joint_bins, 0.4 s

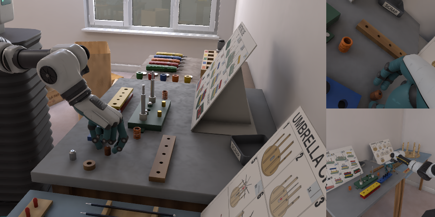R joints 40 42 55 42 -62 -15, 552 -601 825, -1 0 -100, 99 -17 -1, 27, tips 15 26 124, 24 68 125, 6 68 125, -10 41 62, -22 39 56. Torso joints 307. Base. Camera 675 -1300 1232, 2 92 -40, 100 -1 3

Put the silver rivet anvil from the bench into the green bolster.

121 145 164 135 103 151 74 128 127 128 128 129 128 128 128 128 128 128 130 128 128 130 128 128 128 128
